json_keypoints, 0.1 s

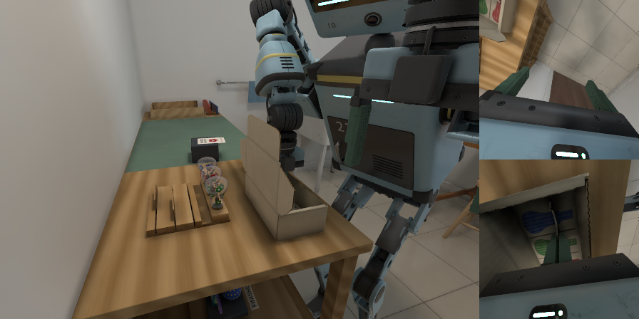R 395 -59 43, 0 0 -100, -96 28 0, 3. L 540 277 268, 0 0 -100, 0 100 0, 110. Base. Camera 809 366 375, -51 -77 -38, -84 55 0
{"right": {"points": [394.8, -58.9, 163.3, 405.6, -62.3, 43.3, 383.8, -56.1, 43.3]}, "left": {"points": [539.7, 277.4, 388.4, 539.9, 342.3, 268.4, 539.8, 212.3, 268.5]}, "base": [0.0, 0.0, 0.000]}

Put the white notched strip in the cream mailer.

{"right": {"points": [396.1, -58.4, 161.3, 417.0, -64.7, 41.3, 375.0, -52.6, 41.3]}, "left": {"points": [540.2, 277.4, 388.3, 540.3, 342.3, 268.3, 540.3, 212.3, 268.4]}, "base": [0.1, 0.0, 0.000]}
